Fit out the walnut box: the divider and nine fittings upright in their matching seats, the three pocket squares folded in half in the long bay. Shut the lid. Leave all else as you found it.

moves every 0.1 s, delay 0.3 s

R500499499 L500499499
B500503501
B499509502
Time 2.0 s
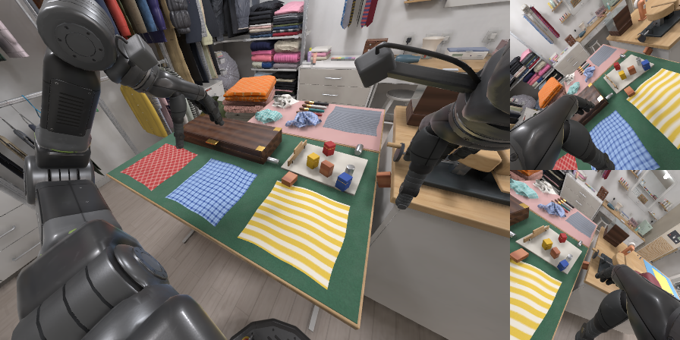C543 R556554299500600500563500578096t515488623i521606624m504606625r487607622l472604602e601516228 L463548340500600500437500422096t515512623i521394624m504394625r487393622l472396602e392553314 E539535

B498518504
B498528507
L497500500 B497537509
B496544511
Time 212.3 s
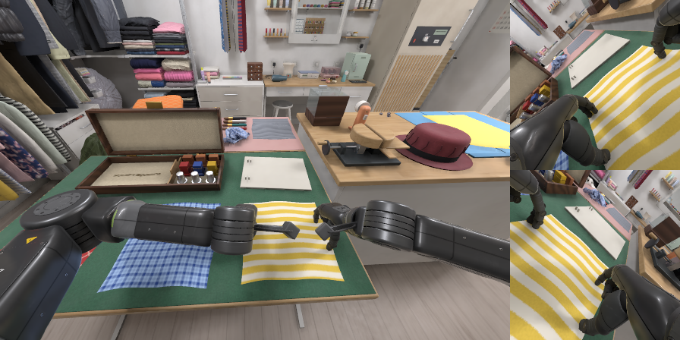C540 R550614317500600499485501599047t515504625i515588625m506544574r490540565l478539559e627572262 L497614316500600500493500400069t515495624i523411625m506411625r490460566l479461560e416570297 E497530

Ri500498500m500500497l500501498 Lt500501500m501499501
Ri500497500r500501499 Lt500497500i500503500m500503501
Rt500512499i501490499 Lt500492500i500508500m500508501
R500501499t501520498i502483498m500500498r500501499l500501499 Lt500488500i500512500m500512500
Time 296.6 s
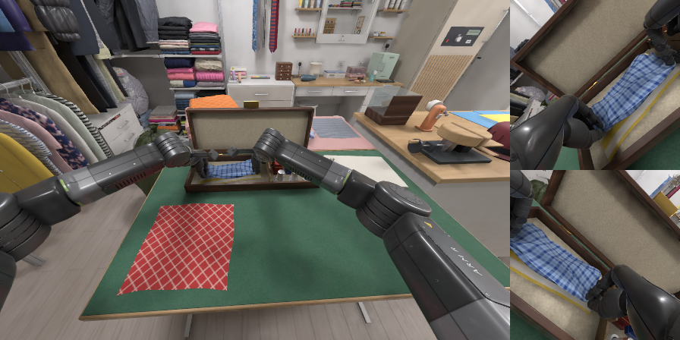C540 R503608380500600509485492598000t514540625i524548625m506552625r490543556l478542551e570572304 L452608375499600509494509401000t515461625i523448626m502453625r490457556l478458551e396563287 E497530

R499486505502500500500 L499486506502500500500
R499486505503500500500 L500485506503500500500
R499485505503500500500 L500485505503500500500e502492502
R500486505 L499485505503500500500
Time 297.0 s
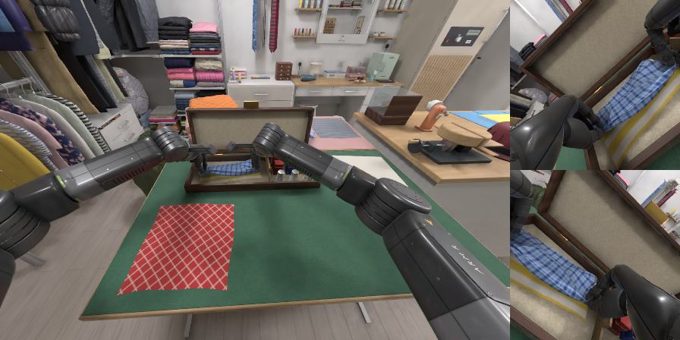C540 R503603382499599511485489598000t514540625i524548625m506552625r490543556l478542551e570570304 L451603377499599512494512401000t515461625i523448626m502453625r490457556l478458551e397561287 E497530

R499486506502500500500 L498486506
R498488507503500501500 L498488508502500500500
R498488508503500501500 L498489509502500501500
R498488509502500500500 L498490509503500501500
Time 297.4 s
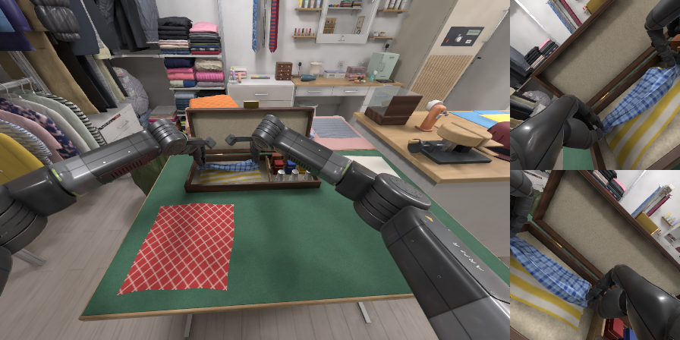C540 R502597385500599514485486598000t514540625i524548625m506552625r490543556l478542551e568568305 L450597380500599516494516401000t515461625i523448626m502453625r490457556l478458551e397558288 E497530

R498488509502500500500 L499490509
R498488508503500500500 L498489509502500500500
R498488508503500500500 L498489509503500500500
R498488508503500500500 L498489509503500500500
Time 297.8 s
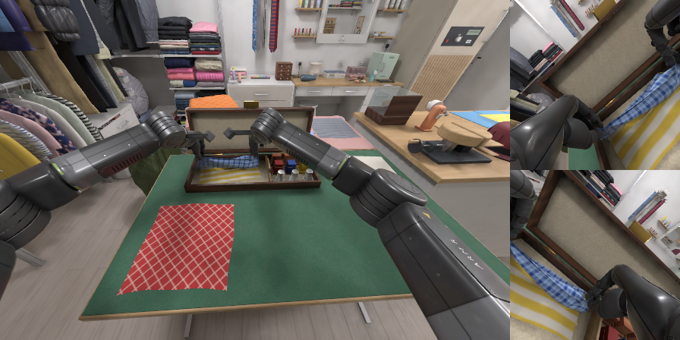C540 R501593389499598518485483597000t514540625i524548625m506552625r490543556l478542551e565565306 L449593384499598519493519402000t515461625i523448626m502453625r490457556l478458551e399557289 E497530

R497490509 L497491510503500500500
R496493508502500501500 L496492510
R496499506502500500500 L496497508502500500500
R496505504 L496501505
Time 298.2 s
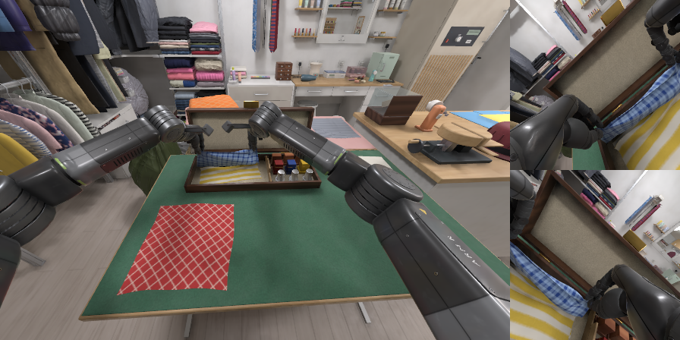C540 R500588393499598521485479597000t514540625i524548625m506552625r490543556l478542551e562563306 L448590389499598522494522403000t515461625i523448626m502453625r490457556l478458551e400556290 E497530

R498509500500500500500 L497506500500500500500
R500510496499500501500 L499507495498500500500
R502510493498501500500e502502500 L502508491497500500500
R502509491497500500500 L502508489497500500500
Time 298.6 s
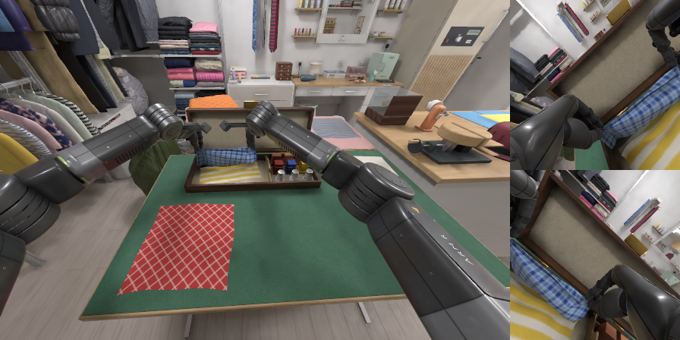C540 R498589396499597523485477596000t514540625i524548625m506552625r490543556l478542551e559562307 L446589392499597524493524403000t515461625i523448626m502453625r490457556l478458551e402556291 E497530

R502508490496500500500 L502509488497500500500
R502508490496500500500 L501509488497500500500
R501508490497500500500 L501509489496500500500
R501508490497500500500 L502508489496500500500
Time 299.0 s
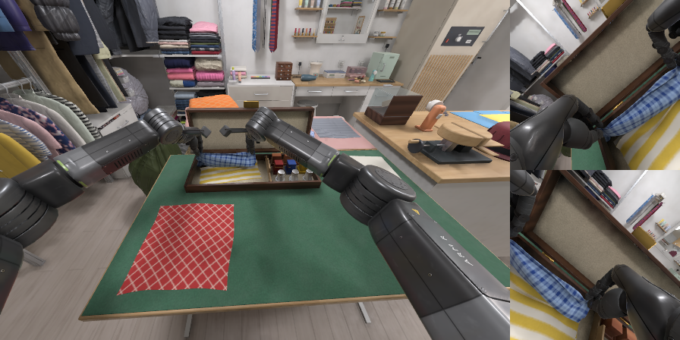C540 R498594393499598519485481597000t514540625i524548625m506552625r490543556l478542551e560564306 L446593389499598520494520402000t515461625i523448626m502453625r490457556l478458551e400558290 E497530

R502509490496500500500 L502508489497500500500
R502508491496500500500 L502508488497500500500e497500498
R502508491497500500500 L501509488497500500500
R501508490497500500500 L501508489497500500500
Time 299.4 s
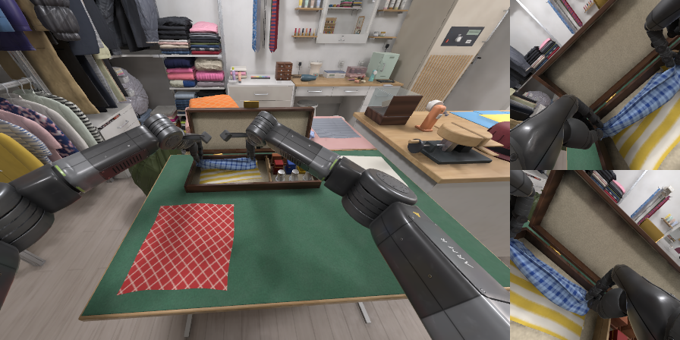C540 R498598389499599514485486598000t514540625i524548625m506552625r490543556l478542551e561566306 L447598384500599515494515401000t515461625i523448626m502453625r490457556l478458551e399559289 E497530

R501509490 L502509489497500500500
R502508491498500500500 L502509489497500500500
R502508491498500500500 L502510489
R502508492497500500500 L501509489498500500500
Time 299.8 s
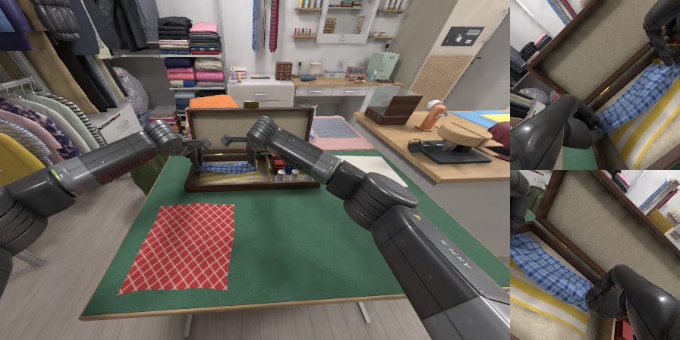C540 R498602385499600510485490598000t514540625i524548625m506552625r490543556l478542551e563568306 L447602380500599511494511401000t515461625i523448626m502453625r490457556l478458551e397560287 E497530

R501508492 L501508489498500500500
R501507493498500500500 L501506491498500500500
R502505494 L502505493
R502503496499500500500 L502504495499500500500
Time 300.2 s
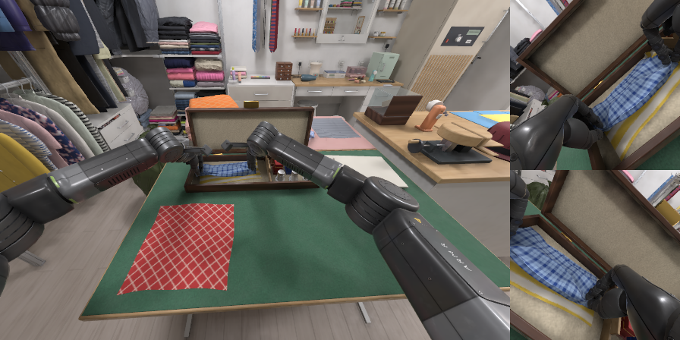C540 R499606382500600506485494599000t514540625i524548625m506552625r490543556l478542551e564570305 L447606375500600507494507400000t515461625i523448626m502453625r490457556l478458551e395561286 E497530

R501501497 L501502496
R500500498
hold
hold
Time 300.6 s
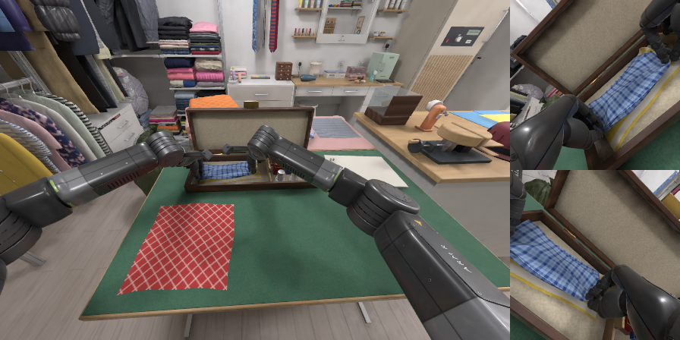C540 R499608380500600505485495599000t514540625i524548625m506552625r490543556l478542551e565572305 L448609373500600506494506400000t515461625i523448626m502453625r490457556l478458551e394563285 E497530

R501496500501500500500 L501496501
R501494501 L501494502501500500500
R501491502502500500500 L501491503502500500500
R501489502502500500500 L502489504503500500500
R502487503503500500500 L502487506503500500500
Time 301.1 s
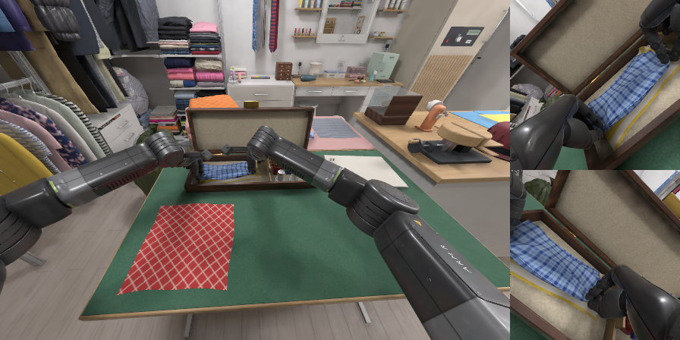C540 R499608380500600505485495599000t514540625i524548625m506552625r490543556l478542551e565572305 L448609373500600506494506400000t515461625i523448626m502453625r490457556l478458551e394562285 E497530

R502486504503500500500 L502486507503500500500
R502484505504500500500 L502484508503500501500
R502482505504500501500 L502482508504500501500
R502482505504500501500e501490501 L502481509504500500500e504491504
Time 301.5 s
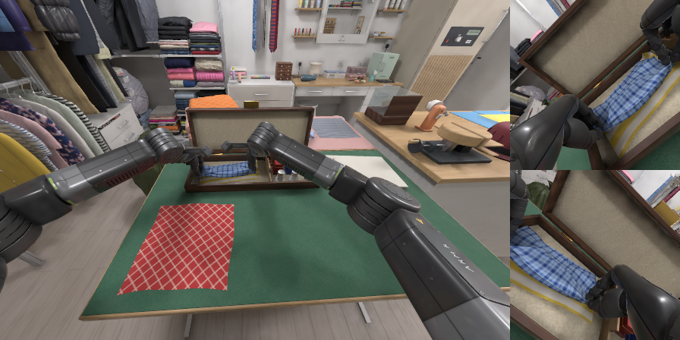C540 R499604381500600508485492599000t514540625i524548625m506552625r490543556l478542551e565570305 L448605375500600509494509401000t515461625i523448626m502453625r490457556l478458551e395561286 E497530

R502482506504500500500 L501481510504500500500
R502482509504500500500 L502483511504500500500
R502482511504500500500 L502485512504500500500
R502483511504500500500 L502486514504500501500
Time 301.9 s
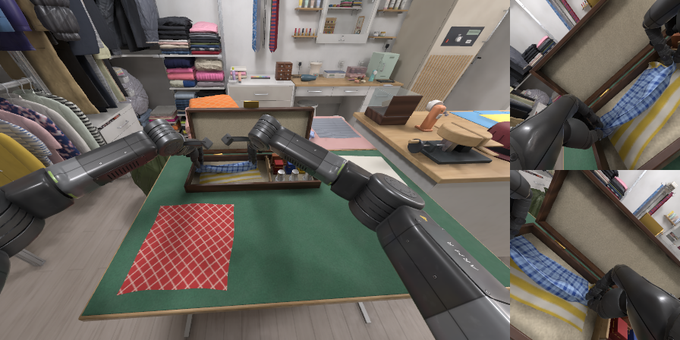C540 R499598384499599513485487598000t514540625i524548625m506552625r490543556l478542551e566567306 L448598379499599514494514401000t515461625i523448626m502453625r490457556l478458551e396559287 E497530

R502484511503500500500 L501485514504500501500
R502484511503500501500 L502484513504500500500
R502484511504500501500 L501485512503500500500
R501485509 L501487511503500500500
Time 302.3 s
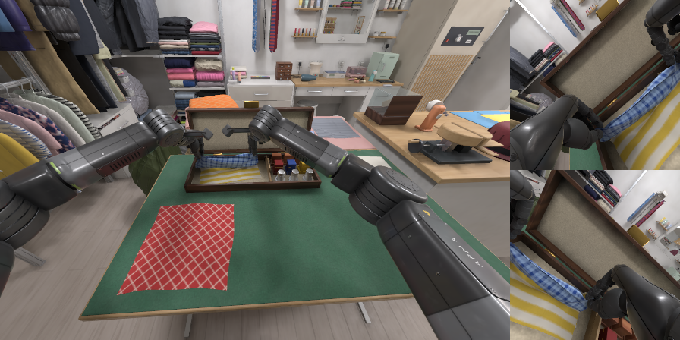C540 R500591389500598519485481597000t514540625i524548625m506552625r490543556l478542551e564564306 L449592385499598519494519402000t515461625i523448626m502453625r490457556l478458551e399557289 E497530

R501486508503500500500 L502490510503500500500
R501489507503500500500 L501493508503500500500
R501491506503500500500 L501495506503500501500
R501492504503500500500 L501496505503500501500
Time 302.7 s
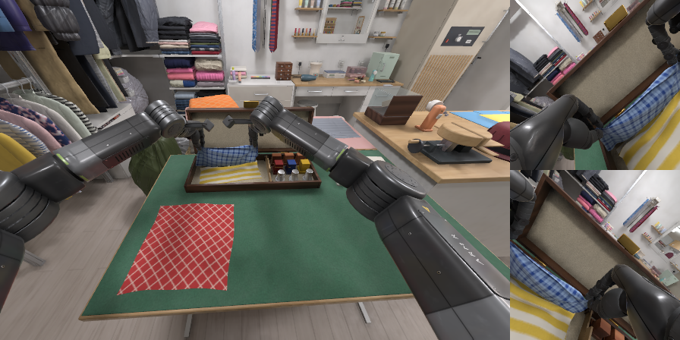C540 R500585394499597523485477596000t514540625i524548625m506552625r490543556l478542551e562561307 L449586391499597523493523403000t515461625i523448626m502453625r490457556l478458551e402555291 E497530

R501494502 L501497504
L501498501501500500500
R501498500
R501498499
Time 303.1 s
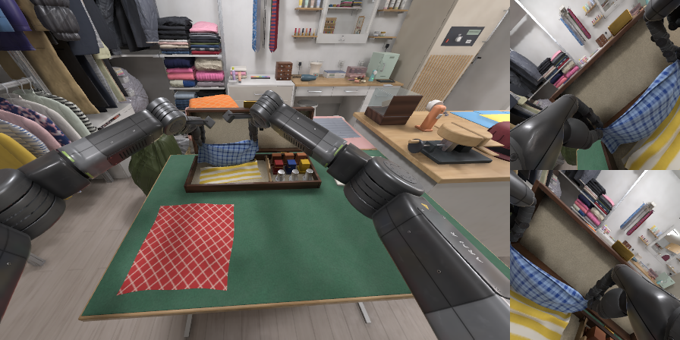C540 R500581397499596526485474595000t514540625i524548625m506552625r490543556l478542551e560559307 L449585394499596527493527404000t515461625i523448626m502453625r490457556l478458551e404555292 E497530

hold
hold
hold
hold
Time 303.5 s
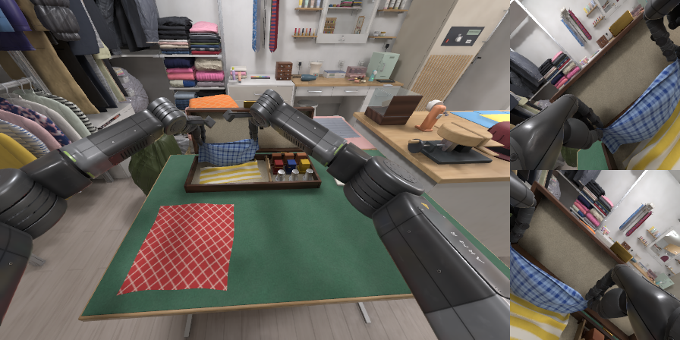C540 R501580398499596527485473595000t514540625i524548625m506552625r490543556l478542551e560559307 L449584395499596528493528404000t515461625i523448626m502453625r490457556l478458551e404555292 E497530

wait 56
R500501498 L501500499
R500504497 L501502498499500500500
R501507496499500500500 L501504497
R501509496498500500500 L501505497499500500500
R501510495 L501506496499500500500
R501510495498500500500 L501506496498500500500
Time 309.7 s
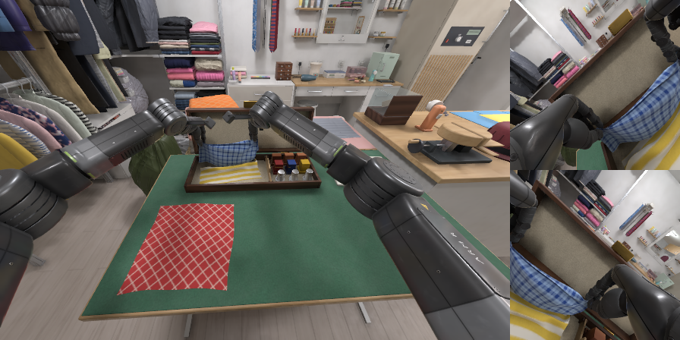C540 R500582397499596527485473595000t514540625i524548625m506552625r490543556l478542551e561559307 L449585395499596527493527404000t515461625i523448626m502453625r490457556l478458551e405555292 E497530

R501510496 L501507496498500500500
R501510498498500500500 L501507497498500500500
R501511501498500500500 L501508496498500500500
R501510503498500500500 L501508496498500500500e501501500
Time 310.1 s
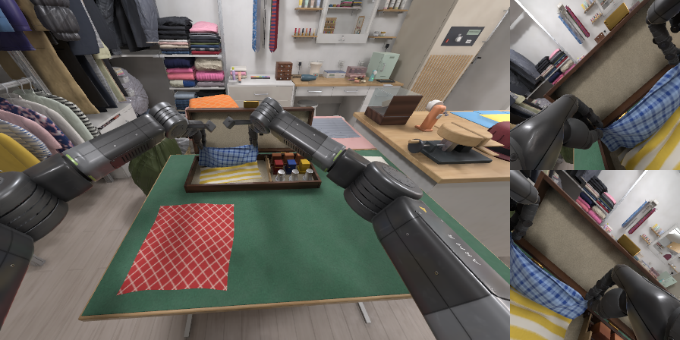C540 R500586396499597524485476596000t514540625i524548625m506552625r490543556l478542551e561561307 L449588393499597525493525403000t515461625i523448626m502453625r490457556l478458551e404556292 E497530

R500510502498500500500 L501509495498500500500e500501500
R500509500498500500500 L501508495498500500500
R501508497498500500500 L501508493497500500500
R501506494497500500500 L501507491497500500500
